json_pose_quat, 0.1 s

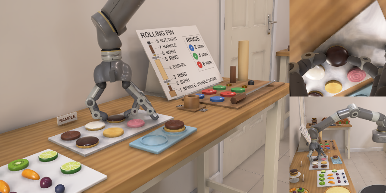R 695 306 18, 0 0 -100, -44 -90 0, 47, tips 0 -38 161, 30 112 167, 0 32 160, -30 115 165. Camera -96 658 292, 84 -48 -24, -51 -86 -6
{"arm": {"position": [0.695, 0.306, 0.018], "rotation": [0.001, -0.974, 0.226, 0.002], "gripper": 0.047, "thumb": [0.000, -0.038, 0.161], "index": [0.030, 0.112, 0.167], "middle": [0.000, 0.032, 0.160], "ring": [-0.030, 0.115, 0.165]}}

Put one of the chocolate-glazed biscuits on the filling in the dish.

{"arm": {"position": [0.695, 0.306, 0.019], "gripper": 0.031, "thumb": [0.000, -0.036, 0.160], "index": [0.030, 0.105, 0.171], "middle": [0.000, 0.028, 0.158], "ring": [-0.030, 0.112, 0.168]}}
